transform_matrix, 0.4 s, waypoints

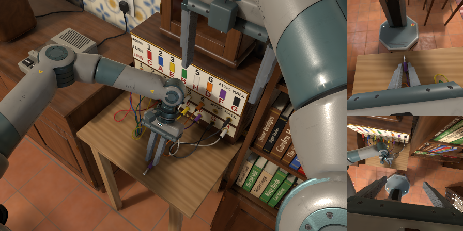R 529 -61 550, 0 0 -100, 6 -100 0, 128. L 531 122 36, -45 -5 -89, -13 99 0, 20. Base. Camera 183 -230 917, 48 37 -79, 64 -77 3
right matrix: 0.998 0.055 -0.001 0.529 0.055 -0.998 -0.004 -0.061 -0.001 0.003 -1.000 0.550; gripper: 0.128
left matrix: -0.883 -0.126 -0.452 0.531 -0.114 0.992 -0.055 0.122 0.456 0.003 -0.890 0.036; gripper: 0.020
base: 0.000 0.000 0.000

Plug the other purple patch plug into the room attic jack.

right matrix: 0.998 0.056 -0.001 0.529 0.055 -0.998 -0.004 -0.061 -0.001 0.004 -1.000 0.550
left matrix: -0.884 -0.128 -0.449 0.531 -0.114 0.992 -0.057 0.122 0.453 0.001 -0.891 0.015
